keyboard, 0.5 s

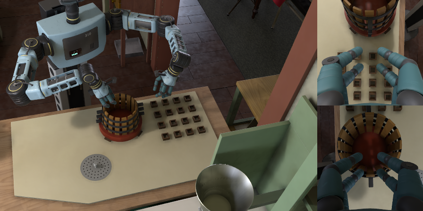R -134 1379 1201, 42 90 10, 27 -2 -96, 26, tips 18 -21 131, 19 21 131, -19 21 131, -19 -21 131. L 103 1379 1272, -40 91 -13, -27 2 96, 26, tips 18 21 131, 19 -21 131, -19 -21 131, -19 21 131. Base. Camera 2455, 5 76 65, 100 -7 0

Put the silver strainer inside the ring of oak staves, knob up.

R> d2 w1 L> d2 f1 w1 B 0 1 0.0
